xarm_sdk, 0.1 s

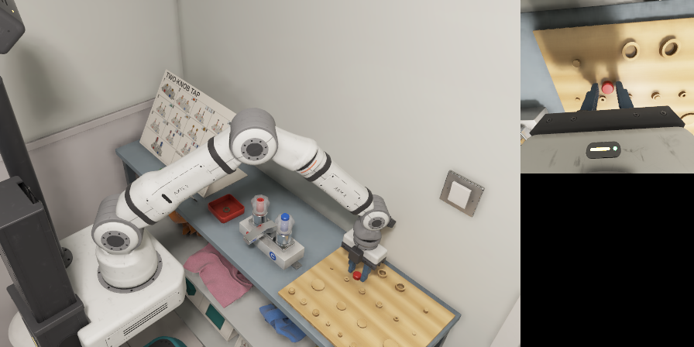R 530 -390 879, -1 1 -100, 0 -100 -1, 32. Base. Camera -249 -807 1873, 54 57 -62, 74 -68 2
arm.set_servo_cartesian([529.5, -390.3, 878.9, -179.7, 0.6, -0.2])
arm.set_gripper_position(244)
base.move(0.0, 0.0, 0.0)

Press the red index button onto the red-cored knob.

arm.set_servo_cartesian([528.5, -391.0, 878.9, -179.7, 0.5, -0.2])
arm.set_gripper_position(0)
base.move(0.2, 0.0, 0.0)
